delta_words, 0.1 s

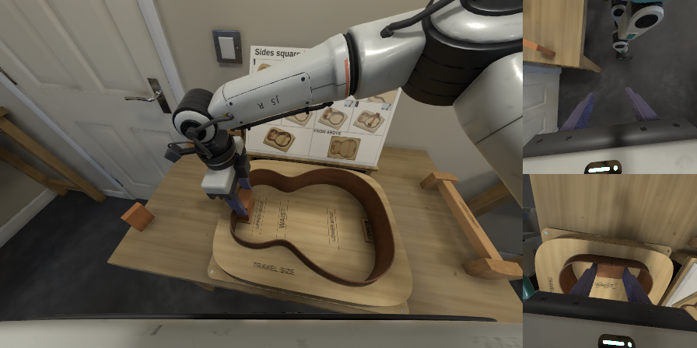R -44 399 242, 19 98 3, 15 -6 99, 56. L -475 355 -2, 17 98 1, 9 0 -100, 74. Base. Head 0 50. Camera 480, 0 77 64, 100 0 0

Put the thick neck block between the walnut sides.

R right 0 open 19 L right 0
